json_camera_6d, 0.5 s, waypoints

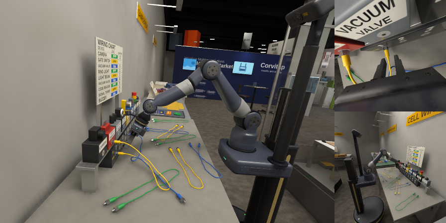R -197 167 824, -51 86 1, -4 -4 100, 24. Base. Camera 474, 9 -96 -26
{"arm": {"position": [-0.197, 0.167, 0.824], "rotation": [-0.861, -0.506, -0.052, -0.038, -0.039, 0.999], "gripper": 0.024}, "base": [0.000, 0.000, 0.000]}

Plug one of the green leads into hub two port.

{"arm": {"position": [-0.069, 0.140, 0.975], "rotation": [-0.743, -0.435, -0.508, -0.459, -0.219, 0.861], "gripper": 0.030}, "base": [0.000, 0.000, 0.000]}
